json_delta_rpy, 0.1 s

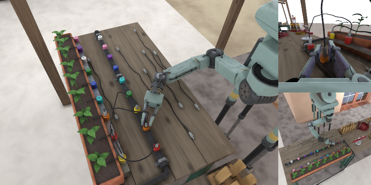R 666 -129 77, 65 76 -4, 76 -65 2, 21. Base. Camera 888 274 841, -26 -57 -78, -91 41 0

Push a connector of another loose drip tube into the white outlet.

{"arm": {"position": {"x": -3.9, "y": -3.7, "z": 2.9}}}
